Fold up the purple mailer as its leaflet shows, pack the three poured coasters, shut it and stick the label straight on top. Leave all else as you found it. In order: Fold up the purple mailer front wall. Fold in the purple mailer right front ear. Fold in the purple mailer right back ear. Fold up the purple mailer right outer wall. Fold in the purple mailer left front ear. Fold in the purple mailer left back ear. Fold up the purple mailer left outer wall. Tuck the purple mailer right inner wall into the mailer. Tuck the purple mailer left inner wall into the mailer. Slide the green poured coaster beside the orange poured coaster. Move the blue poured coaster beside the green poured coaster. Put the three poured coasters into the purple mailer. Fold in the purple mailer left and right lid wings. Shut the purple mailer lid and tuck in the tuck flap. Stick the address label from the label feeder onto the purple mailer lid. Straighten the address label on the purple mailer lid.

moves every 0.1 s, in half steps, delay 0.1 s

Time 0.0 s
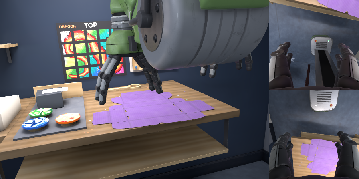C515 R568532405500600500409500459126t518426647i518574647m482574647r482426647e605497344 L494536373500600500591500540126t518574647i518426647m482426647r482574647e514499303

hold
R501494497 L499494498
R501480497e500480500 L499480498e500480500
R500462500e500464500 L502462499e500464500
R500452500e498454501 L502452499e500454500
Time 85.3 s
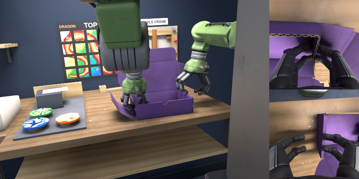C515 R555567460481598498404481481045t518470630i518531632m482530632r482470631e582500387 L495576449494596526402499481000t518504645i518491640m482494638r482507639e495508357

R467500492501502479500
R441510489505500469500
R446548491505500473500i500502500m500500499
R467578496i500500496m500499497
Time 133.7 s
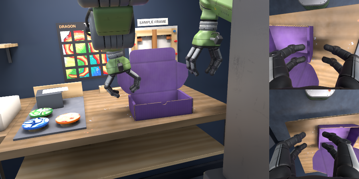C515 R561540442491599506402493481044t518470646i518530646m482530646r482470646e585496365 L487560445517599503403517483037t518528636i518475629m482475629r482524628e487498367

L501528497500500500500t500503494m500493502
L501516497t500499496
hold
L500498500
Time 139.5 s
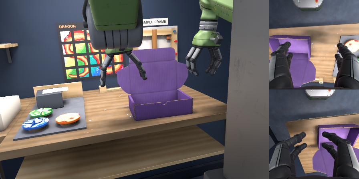C515 R561540442491599506402493481044t518470646i518530646m482530646r482470646e585496365 L487539427506600508402507483126t518574646i518426647m482426646r482574646e491496348

hold
B504504492
B511511475
B519519458
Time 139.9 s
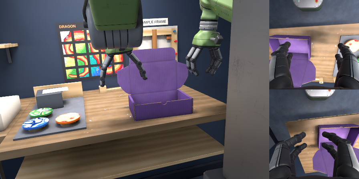C515 R562539442491599506402492482044t518470646i518530646m482530646r482470646e584496366 L488539429506599508401507484126t518574646i518426647m482426646r482574646e490496351

B524524449
B524524450
B519519460
B510510478
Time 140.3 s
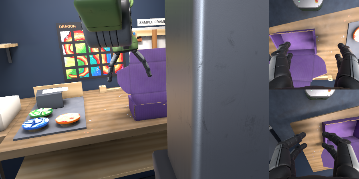C515 R568540447493599507400493496044t518470646i518530646m482530646r482470646e580496368 L493539445507600507400507498126t518574646i518426647m482426646r482574646e485496366

hold
hold
hold
hold
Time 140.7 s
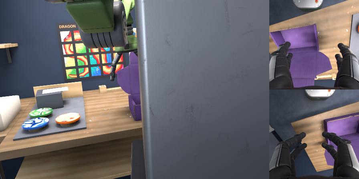C515 R570539447492599508400492499044t518470646i518530646m482530646r482470646e580496367 L495539446507600507400507501126t518574646i518426647m482426646r482574646e485496367

hold
hold
hold
hold
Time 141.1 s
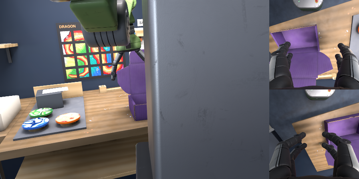C515 R570540448493599507400493499044t518470646i518530646m482530646r482470646e580496368 L494539447507600507400507501126t518574646i518426647m482426646r482574646e484496367

hold
hold
L453498499498494501500t500495500i500504500m500504500r500495500
L402500506498488501500t500489500i500510500m500510500r500490500
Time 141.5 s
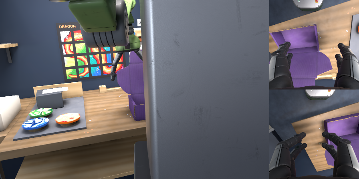C515 R570539447492599508400493499044t518470646i518530646m482530646r482470646e580496368 L494539446507600507400507501126t518574646i518426647m482426646r482574646e484496367

L381500507498484501500t500487500i500512500m500512500r500488500
L379500504497484504500t500490500i500511500m500511500r500488500
L381498503497484504500t500493500i500504500m500504500r500495500
L383498502497484504500t500497500i500504500m500504500r500496500
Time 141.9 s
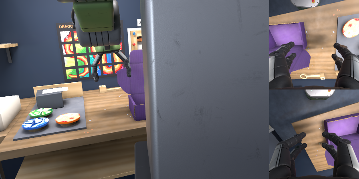C515 R570540447493599507400493499044t518470646i518530646m482530646r482470646e580496368 L469539447505600505401506489104t518560647i518439647m482439647r482560647e478495370

L385498501497484504500t500503501i500507501m500507501r500493501
L383498502497486504500t500490502i500526500m500527500r500474500
L384498504497486504500t501500500i500501500m500501500r500500499
Re499498503 L382498505497484504500t500491500i500509500m500509500r500491500e451496537
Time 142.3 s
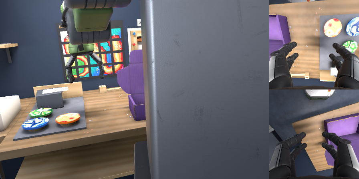C515 R570540447492599507400493499044t518470646i518530646m482530646r482470646e580496368 L444539448504600504403505478085t518555648i518453648m482454648r482546647e469493377

L382498505498484505500t500504498i500487499m500487499r500513499
L384498504498484505500t500503499
L384498504498484505500
L387508502497486504500
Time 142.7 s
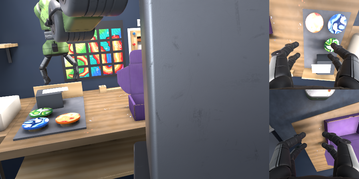C515 R570540447493599507400493499044t518470646i518530646m482530646r482470646e580496368 L419539449502600501406502467096t518556647i518445647m482445647r482555647e457490384

L403536503499488503500r500502500
L425566501500490504500
L458592501500494504500
L485598501
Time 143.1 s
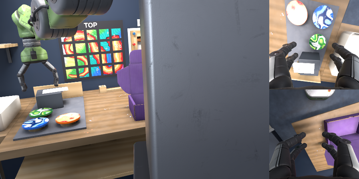C515 R570540447493599507400493499044t518470646i518530646m482530646r482470646e580496368 L400549449501600500409501459099t519557647i518443647m482443647r482557647e447490389

L502568499
L504524498
hold
hold
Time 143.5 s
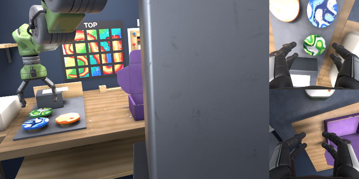C515 R570540447493599507400493499044t518470646i518530646m482530646r482470646e580496368 L399561449500600500409500459099t519557647i518443647m482443647r482558647e447493389

hold
hold
R502498499 L503498501
R503498501 L504496503
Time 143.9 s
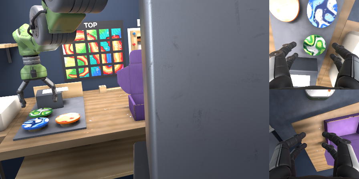C515 R570540447493599507400493499044t518470646i518530646m482530646r482470646e580496368 L399561449500600500409500459099t519557647i518443647m482443647r482558647e447493389

L504496500
hold
hold
hold
L497512499
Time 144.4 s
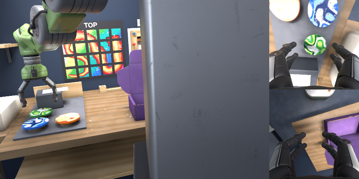C515 R570539447493599507400493499044t518470646i518530646m482530646r482470646e580496368 L399561449500600500409500459099t519557647i518443647m482443647r482558647e448493389

L496528500
L496534502
L498536501
L499534498
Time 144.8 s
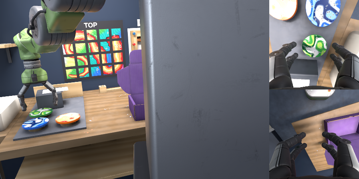C515 R570539448493599507400493499044t518470646i518530646m482530646r482470646e580496368 L398567450500600500409500459099t519557647i518443647m482443647r482558647e446493391

L503532496
L503518496
hold
L502496499
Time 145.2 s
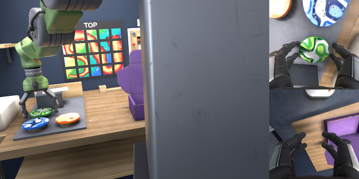C515 R570539447493599507400493499044t518470646i518530646m482530646r482470646e580496368 L398573450500600500409500459099t519557647i518443647m482443647r482558647e446494391

hold
Lt500496500i500502500m500503500r500497500
Lt500490500i500508500m500508500r500491500
Lt500488500i500511500m500512500r500488500
Lt500491500i500511500m500512500r500488500
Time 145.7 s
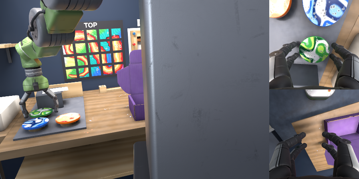C515 R570539447493599507400493499044t518470646i518530646m482530646r482470646e580496368 L398573450500600500409500459088t519551647i518447647m482448647r482553647e446494391

Lt500495500i500511500m500512500r500488500
Lt500506500i500503500m500504500r500496500
Lt500498500i500512499m500514499r500486499
Lt500489500i500521498m500524498r500476498
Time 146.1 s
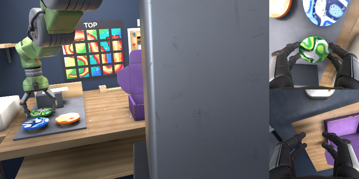C515 R570539447493599507400493499044t518470646i518530646m482530646r482470646e580496368 L398573450500600500409500459079t519549647i518454647m482453647r482548647e446494391

L501496497t500485499i500526496m500528496r500471496
L501486497i500524497
L504474498m500525496r500470496
L512466492
